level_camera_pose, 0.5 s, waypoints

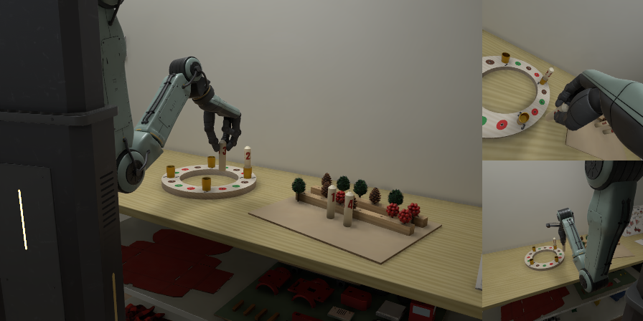R -55 332 1386, 3 100 2, 78 -4 62, 11, tips 20 40 148, 30 68 149, 8 72 150, -13 52 67. Base. Camera 506, 0 26 96, 100 -1 0
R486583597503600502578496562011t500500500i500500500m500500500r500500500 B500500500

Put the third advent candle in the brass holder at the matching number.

R474586604502600502576497565000t501518494i499493497m500489495r500499500
